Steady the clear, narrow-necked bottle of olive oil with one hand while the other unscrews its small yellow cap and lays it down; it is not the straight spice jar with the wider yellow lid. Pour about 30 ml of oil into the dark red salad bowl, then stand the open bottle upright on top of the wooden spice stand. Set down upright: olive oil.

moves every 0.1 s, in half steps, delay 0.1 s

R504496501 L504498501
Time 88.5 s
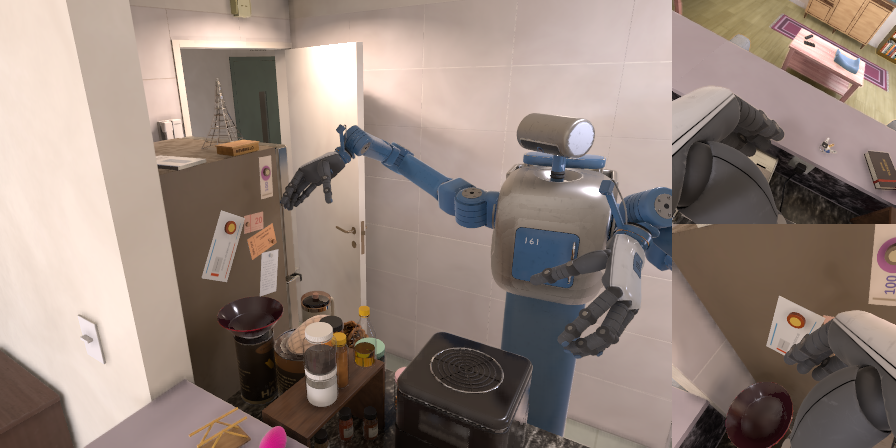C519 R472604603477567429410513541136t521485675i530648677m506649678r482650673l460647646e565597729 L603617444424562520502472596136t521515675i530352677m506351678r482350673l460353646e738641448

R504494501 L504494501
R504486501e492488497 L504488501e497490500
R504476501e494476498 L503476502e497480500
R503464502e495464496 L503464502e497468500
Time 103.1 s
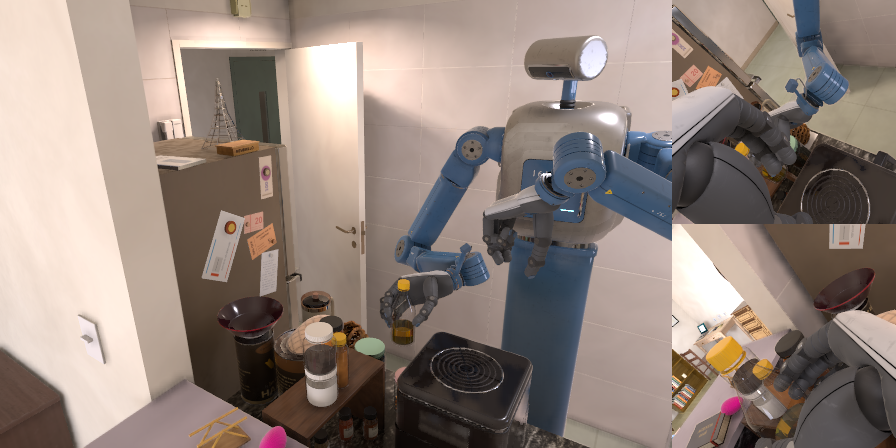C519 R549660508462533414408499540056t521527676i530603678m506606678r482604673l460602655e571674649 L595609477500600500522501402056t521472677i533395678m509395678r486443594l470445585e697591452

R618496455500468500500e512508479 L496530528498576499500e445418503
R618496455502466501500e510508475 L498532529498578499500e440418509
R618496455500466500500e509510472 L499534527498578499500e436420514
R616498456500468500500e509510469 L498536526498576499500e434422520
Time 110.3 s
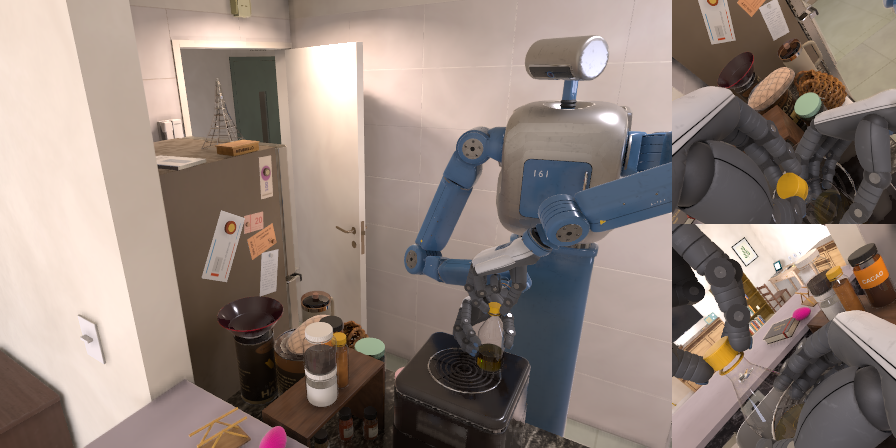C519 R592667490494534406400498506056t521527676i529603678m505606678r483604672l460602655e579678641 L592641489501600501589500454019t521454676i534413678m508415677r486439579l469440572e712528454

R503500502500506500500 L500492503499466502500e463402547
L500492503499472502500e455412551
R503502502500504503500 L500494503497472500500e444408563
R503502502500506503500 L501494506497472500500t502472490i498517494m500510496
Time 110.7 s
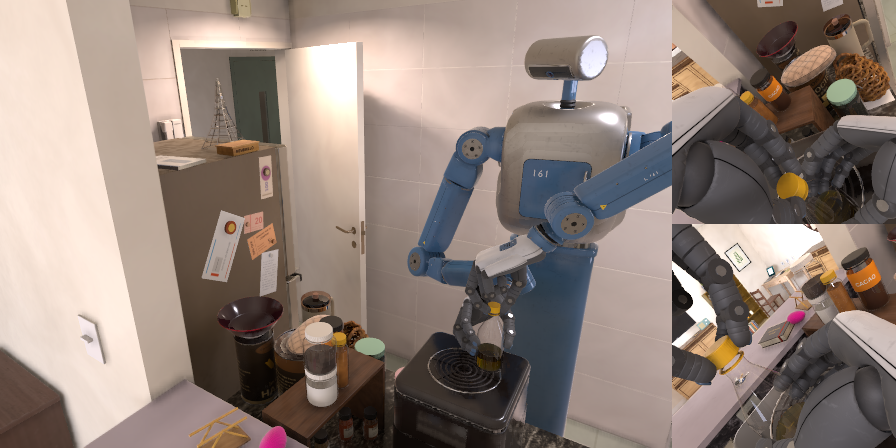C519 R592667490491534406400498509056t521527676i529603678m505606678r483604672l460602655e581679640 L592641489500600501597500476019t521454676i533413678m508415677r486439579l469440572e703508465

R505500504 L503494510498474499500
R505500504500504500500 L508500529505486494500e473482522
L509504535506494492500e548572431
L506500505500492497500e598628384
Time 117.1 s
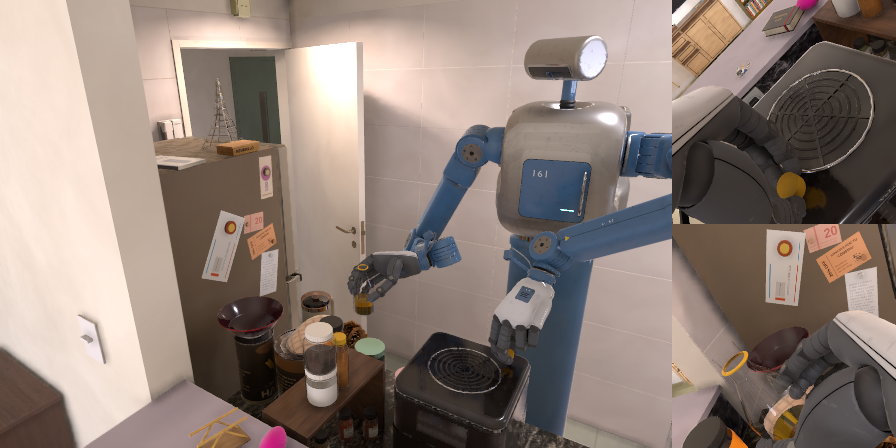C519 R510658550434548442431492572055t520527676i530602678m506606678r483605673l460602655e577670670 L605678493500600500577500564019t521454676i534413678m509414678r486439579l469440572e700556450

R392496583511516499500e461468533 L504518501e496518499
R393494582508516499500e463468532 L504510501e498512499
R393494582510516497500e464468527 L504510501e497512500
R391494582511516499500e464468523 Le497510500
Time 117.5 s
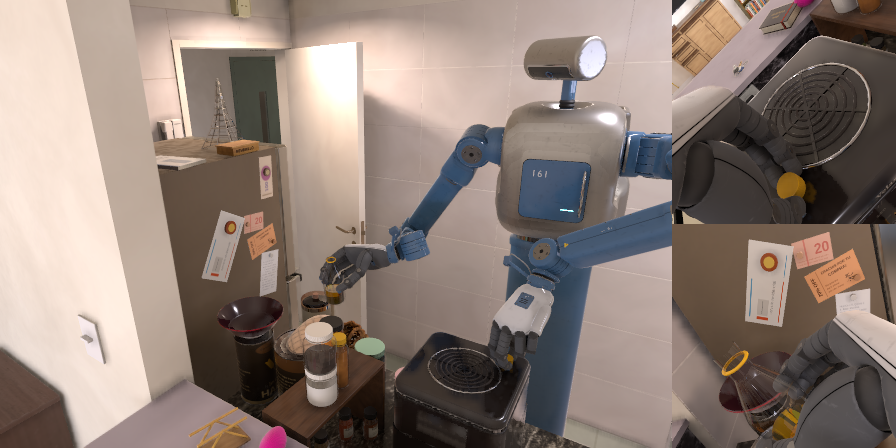C519 R488658567430552451437488577055t521527676i530602678m506606678r483605673l460602655e570662679 L605681493500600500576500565018t521454676i534414678m509415678r486439579l469440572e700558449

R389496581511516499500e465470519
R389496581511516499500e465472516
R392494580510516497500e466472511
R398494575510516497500e465474509
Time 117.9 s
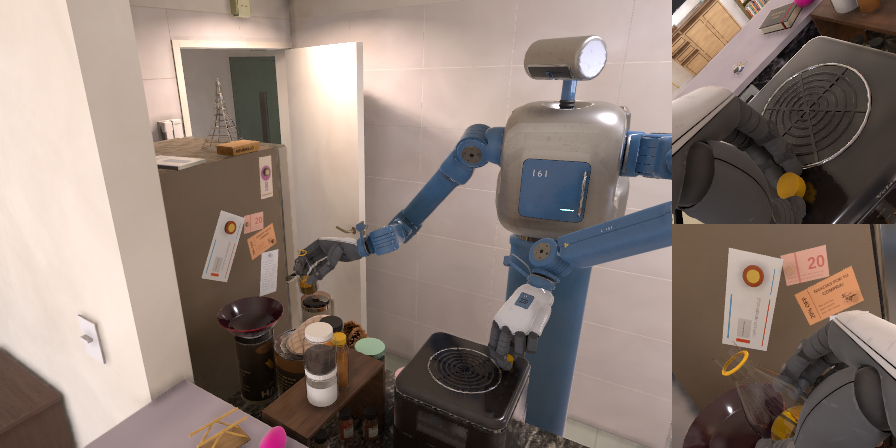C519 R465658583427556461444484581055t521527676i530602678m506606678r483605673l460602655e564656684 L604681492500600500576500565018t521454676i534414678m509415678r486439579l469440572e700558449

R408494570508514499500e466476504
R423496559508512499500e472480501
R440496547507510501500e477484497
R460494532t503529494r500496499e482490494
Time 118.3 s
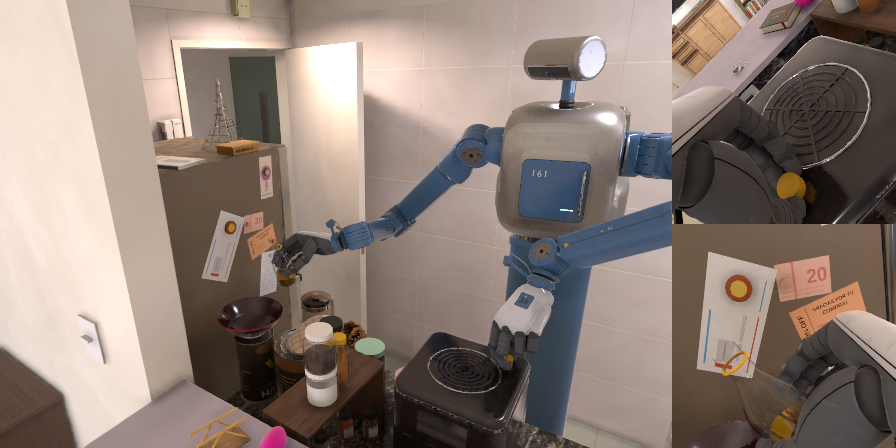C519 R446658597425559470451480585055t521527676i530602678m506606678r483605673l460602655e559651686 L604681492500600500576500565018t521454676i534414678m509415678r486439579l469440572e700558449

R477496520503504500500e486496495
R493496509e491498493
hold
hold
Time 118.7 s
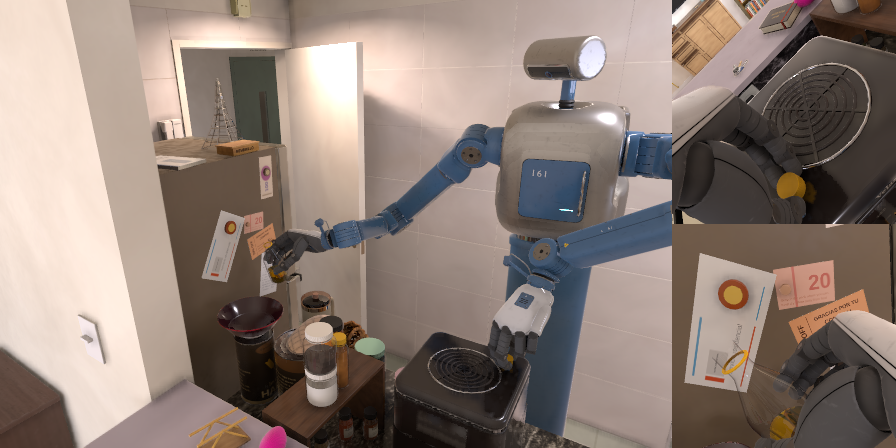C519 R442658600425560472452479585055t522527677i530602678m506606677r483604672l460602655e558650686 L604681492500600500576500565018t521454676i534414678m509415678r486439579l469440572e700558449

hold
R503496500503502500500 L504514501t504478493i497514495m500507497
R501498498507502498500 Lt501492498i499505499m500502499
R500498497512500494500 Lt500501500i500499500m500499500
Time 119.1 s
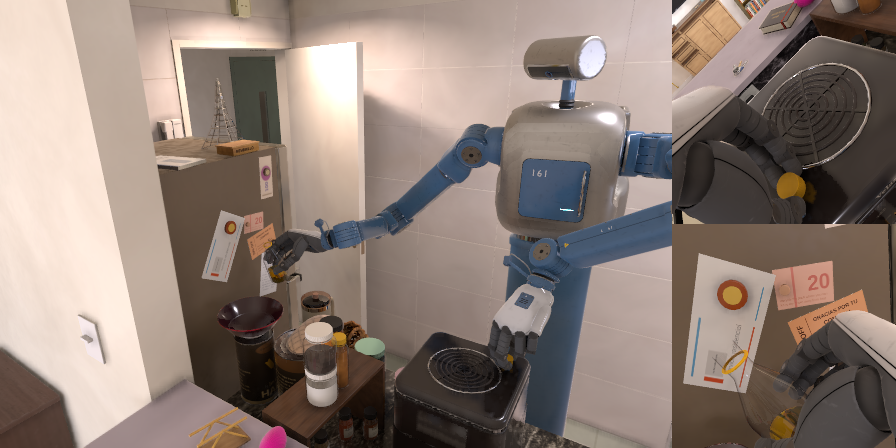C519 R442658600425561474453478585055t522527677i530602678m506605677r483604672l460602655e557650686 L604681492500600500576500565019t521454676i534414678m509414678r486439579l469440572e700558449

R501500496517498491500
R501500493524498488500e457476487 Lt500501500i500499500m500499500
R500504490529500485500 Li500499500m500499500
R499504489534500483500 Lt501503500i500496500m500496500
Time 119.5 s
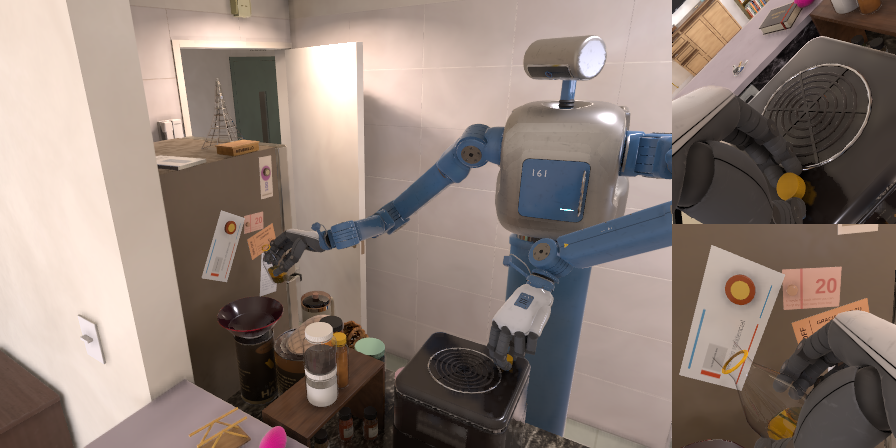C519 R442659599429568482451470582055t522527677i530602678m506605677r483604672l460602655e550646684 L604681492500600500576500565021t520456676i534413678m509413678r486439579l469440572e700558449

R499506489535498481500e445470470 Lt501508500i500492500m500491500r500501502l501502503
R497506488535498481500e445468470 L507510501t501513501i500487500m500486500r500501505l500502504
R495508486535498481500e447470464 L509502502500500500500t502517501i499484500m500483500r500504507l501503508
R497510485533498480500e450476456 L508488503t502518502i499485501m500486501r500502509l500501505
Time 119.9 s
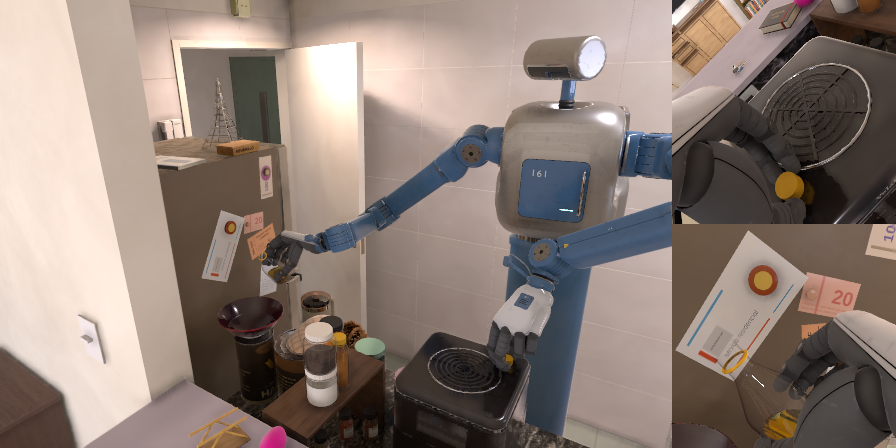C519 R441663598439579502446456572055t522527677i530602678m506605677r483604672l460602655e540641678 L604681492500600500576500564040t521463676i534402677m509400677r486441584l469443577e700558449

R496510482533498480500e453478453 L506474502t501515501i499490500m500491500r500501506l501500505
R496510482533500480500e457482448 L504456495499500502500t500503500i500501500m500501500r500499505l501500502
R496512482534498483500e462486445 L504444485498498503500t499494500i501506500m500506500r500500503l501500502
R498514483532498482500e466490446 L503442467495494506500t499492500m500507500r500500503l500500502
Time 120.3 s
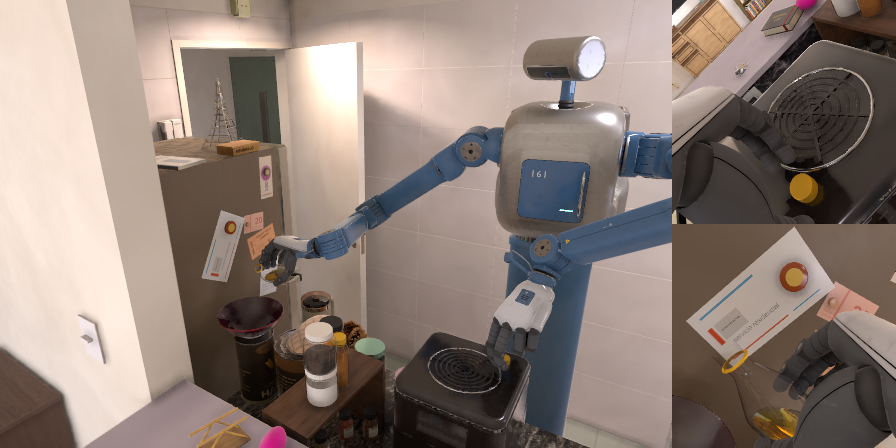C519 R439666596449584520440449562055t522527677i530602678m506605677r483604672l460602655e532637669 L604675492499600500576501565059t522475677i533395678m509394678r486442591l469443581e703553449

R498516483532498482500e472494445 L501444447493492509500t499494500l500500502e534468499
R497512485528498484500t500529493e475496448 L498450430492490514500r500500502e541476496
R498510486525498487500e481498452 L499452420491488515500l501501501e545482497
R500510487521500489500e485500458 L500456419491488515500l501501501e544492496
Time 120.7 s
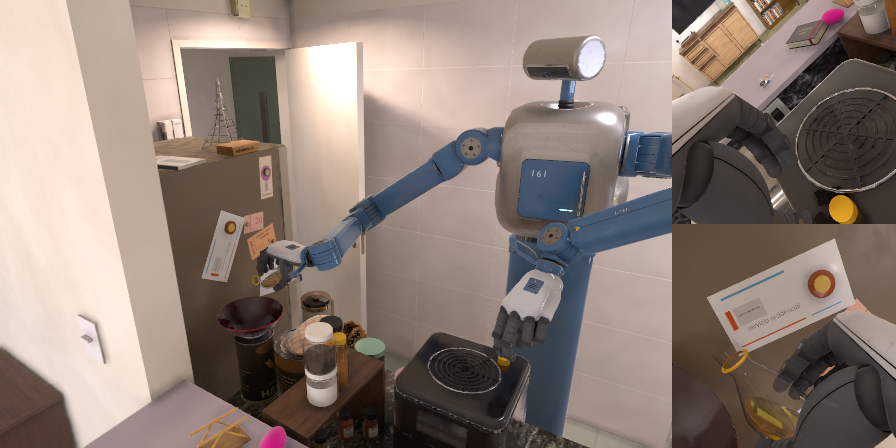C519 R438670594459583538434444550055t523527677i530602678m506605677r483604672l460602655e527636660 L603665480492600495572509569047t521468677i534400678m509400678r486443594l469443583e711547449

R500508490519500489500 L499456423489488514500e538494497
R501506493515498491500 L499462433490490513500e530498498
R502502497512498494500t501530493i500484496m500490498l500499500 L500468444491492511500e524500498
R503500500508500496500 L502474456494492508500
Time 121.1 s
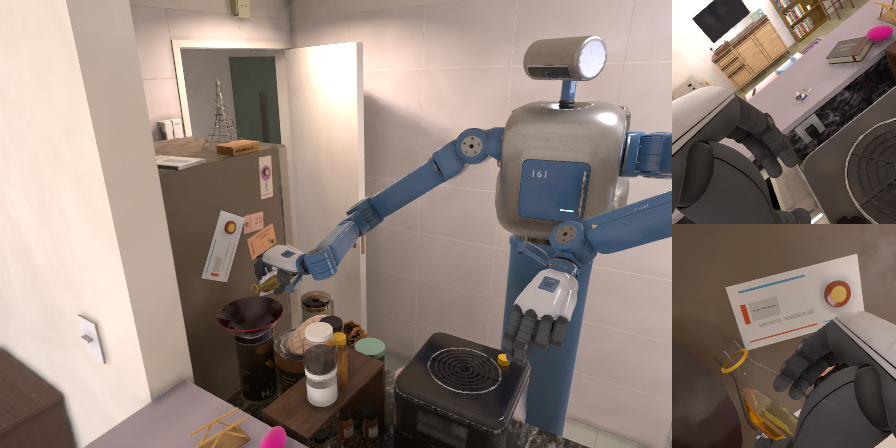C519 R438672592464580548430443542055t523527676i530602678m506605677r483604672l460602655e525635655 L602657465484598488566520573047t521468677i534400678m509400678r486443594l470444584e719546448

R503500500 L503478467495494506500
L503484477496496505500
R506496499500498500500 L503490487496498505500
L502496494
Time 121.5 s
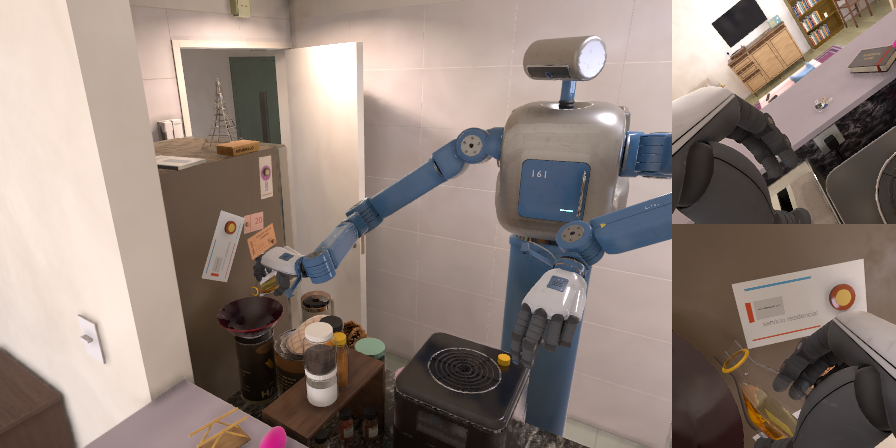C519 R438673592465579551429443541055t523527677i530602678m506605678r483603672l460601655e525635654 L601653458481597484562524575047t521468677i534400678m509400678r486443594l470444584e722546448

hold
L504498501
hold
hold
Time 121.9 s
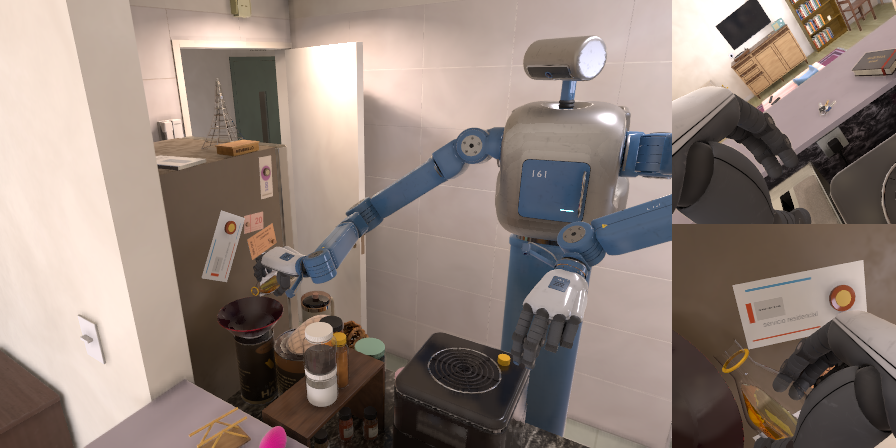C519 R438672592465579550429443540055t523527677i530602678m506605678r483603672l460601655e525635654 L601653457480597484562526575047t521468677i534400678m509400678r486443594l470444584e722546448

hold
hold
R506494502
hold
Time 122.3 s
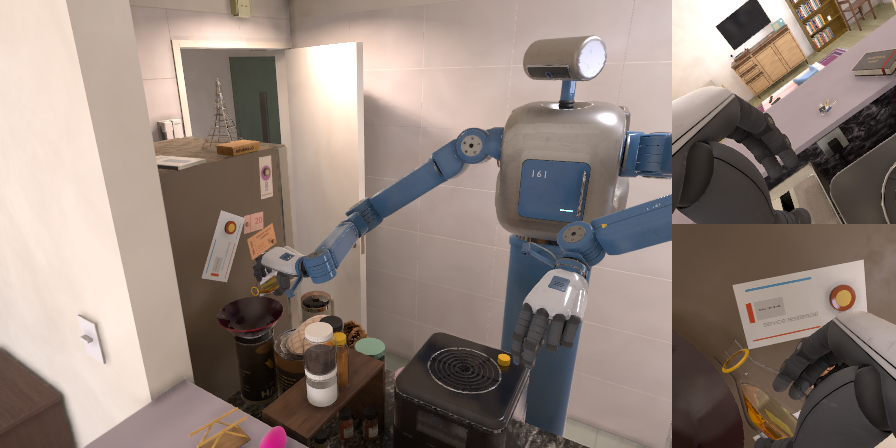C519 R438672592465579550429443541055t523527677i530602678m506605678r483603672l460601655e525635654 L601653457480597484562526575047t521468677i534400678m509400678r486443594l470444584e722546448

hold
hold
hold
hold
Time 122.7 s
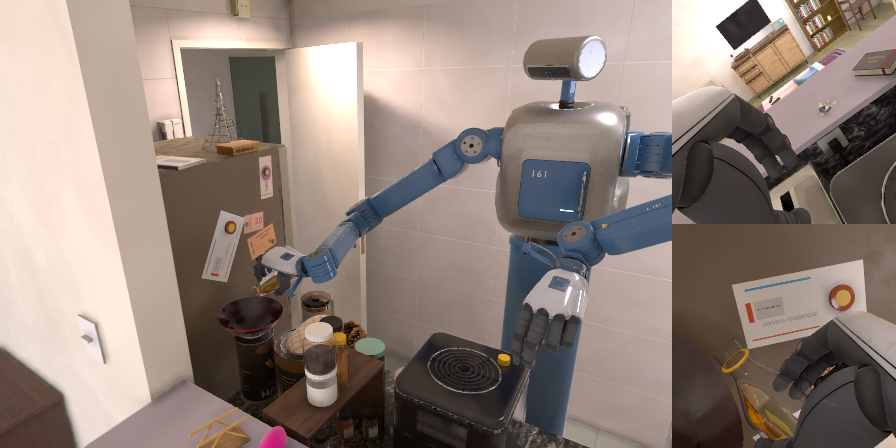C519 R438672592465579550429443541055t523527677i530602678m506605678r483603672l460601655e525635655 L601653457480597484562526575047t521468677i534400678m509400678r486443594l470444584e722546448

hold
hold
R504496501501500498500
R504500501505500496500
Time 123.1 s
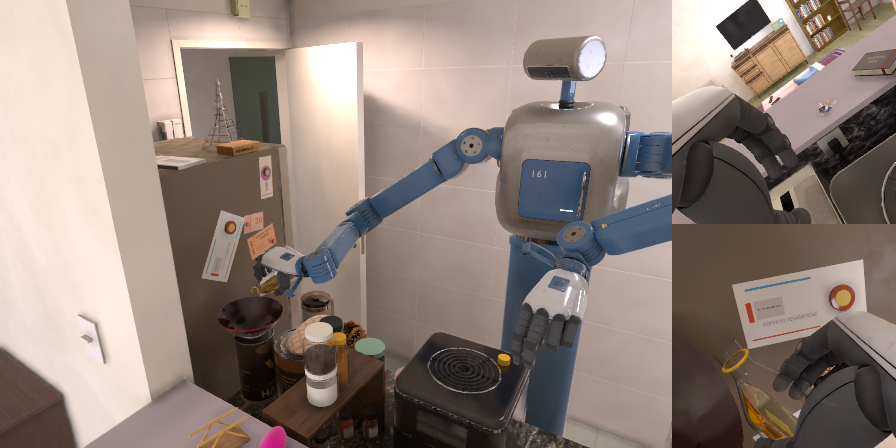C519 R438672592465579551429443541055t523527677i530602678m506605678r483603672l460601655e525635655 L601653457480597484562526575047t521468677i534400678m509400678r486443594l470444584e722546448

R503502500512500494500
R504504498516500492500
R502500497517500491500
R504500498515500491500e502512468
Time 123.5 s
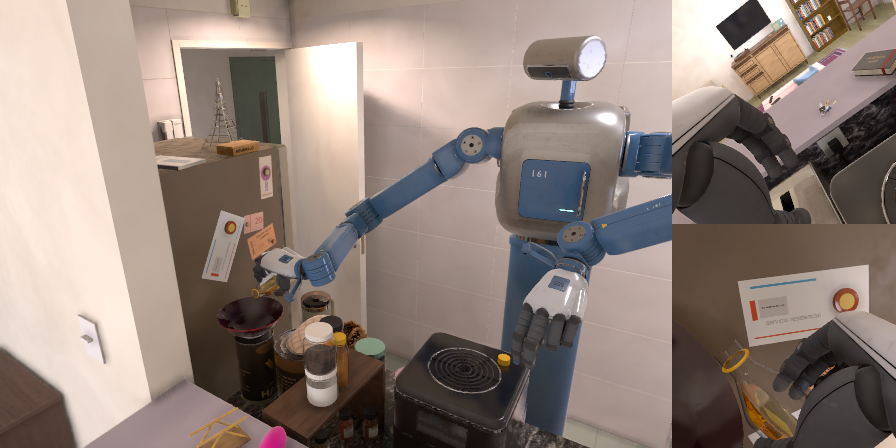C519 R438674593469576557426443536055t523527677i530602678m506605678r483603672l460601655e524635651 L601653457480597484562526575047t521468677i534400678m509400678r486443594l470444584e722546448

R504496498512500494500
R506498499508500496500e507516478
hold
hold
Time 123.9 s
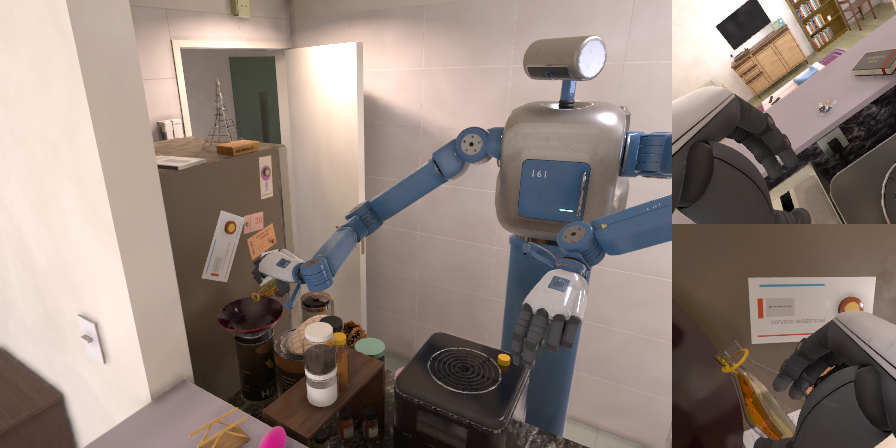C519 R438674592472572563424443532055t523527677i530602678m506605678r483603672l460601655e525637648 L601653457480597484562526575047t521468677i534400678m509400678r486443594l470444584e722546448

R503494502500498500500
hold
R504496501500500500500
hold
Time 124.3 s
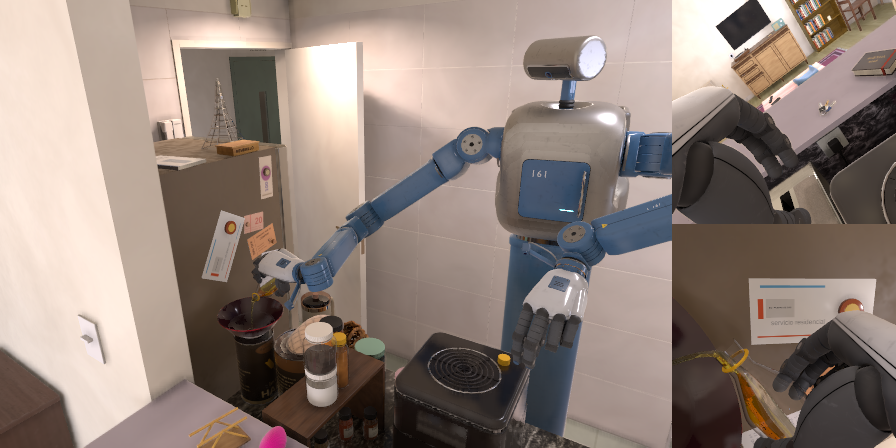C519 R438674592472572563424443531055t523527677i530602678m506605678r483603672l460601655e525637649 L601653457480597484562526575047t521468677i534400678m509400678r486443594l470444584e722546448

hold
hold
hold
hold
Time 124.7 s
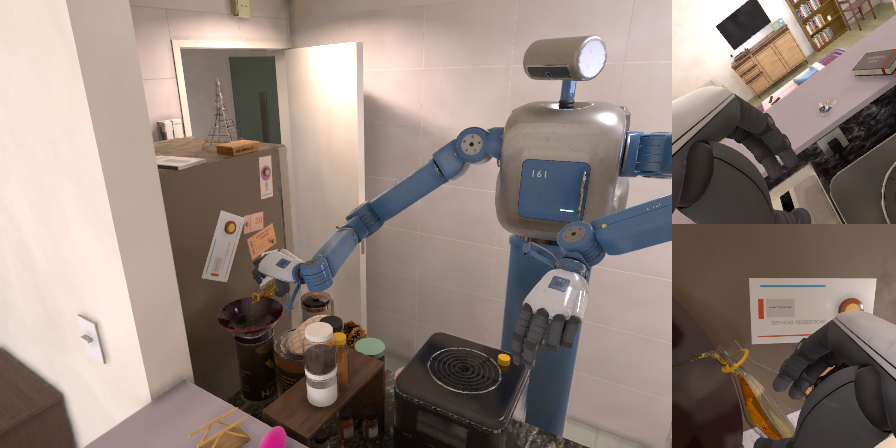C519 R438674592472572563424443531055t523527677i530602678m506605678r483603672l460601655e525637648 L601653457480597484562526575047t521468677i534400678m509400678r486443594l470444584e722546448

hold
hold
hold
hold
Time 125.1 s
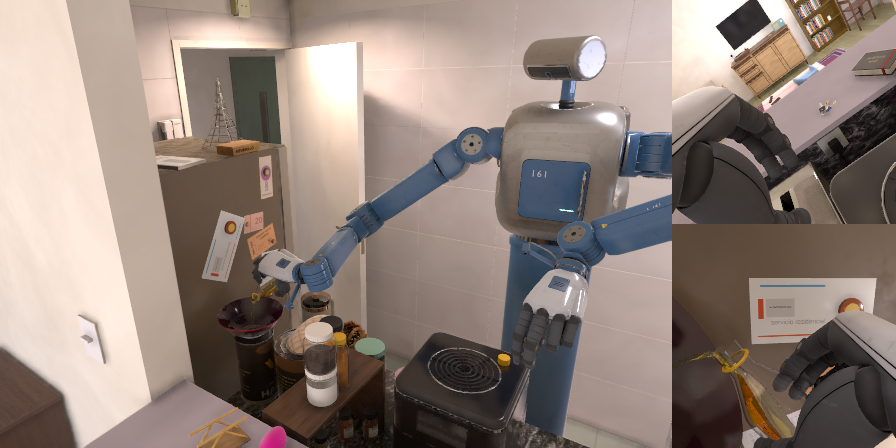C519 R438674592472572563424443531055t523527677i530602678m506605678r483603672l460601655e525637648 L601653457480597484562526575047t521468677i534400678m509400678r486443594l470444584e722546448

hold
hold
R504494501499500502500
R505494504495500504500
